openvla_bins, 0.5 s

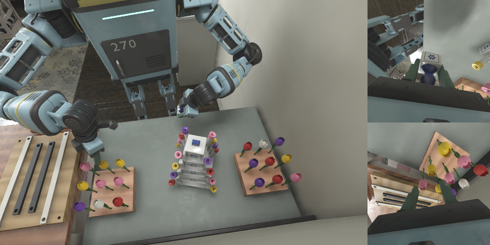R -333 121 649, -21 67 71, 72 60 -36, 52. L -15 -56 833, -45 25 86, 1 96 -28, 43. Base. Camera 853, -3 -53 -85

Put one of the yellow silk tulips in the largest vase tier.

131 152 151 107 127 160 121 171 131 48 179 88 104 77 128 128 128
